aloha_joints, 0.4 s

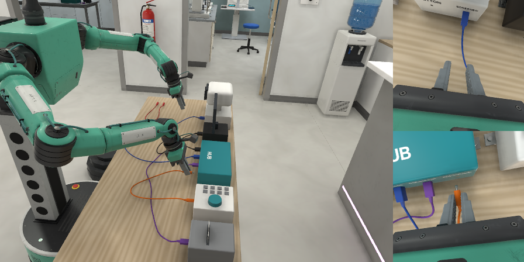R joints 69 44 -86 90 55 -64 55, 699 -255 870, 40 0 -92, -1 -100 -1, 10. L joints 73 45 -86 106 -122 76 -116, 625 206 928, 35 0 -94, -1 -100 0, 28. Torso joints 685. Base. Camera 775 -1108 1573, -5 85 -52, 100 8 4
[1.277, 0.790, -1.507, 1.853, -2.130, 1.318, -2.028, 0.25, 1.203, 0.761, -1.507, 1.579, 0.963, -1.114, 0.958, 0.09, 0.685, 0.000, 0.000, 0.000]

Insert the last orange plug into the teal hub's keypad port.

[1.277, 0.790, -1.507, 1.852, -2.130, 1.318, -2.028, 0.25, 1.207, 0.751, -1.500, 1.538, 0.982, -1.105, 0.922, 0.00, 0.685, 0.000, 0.000, 0.000]
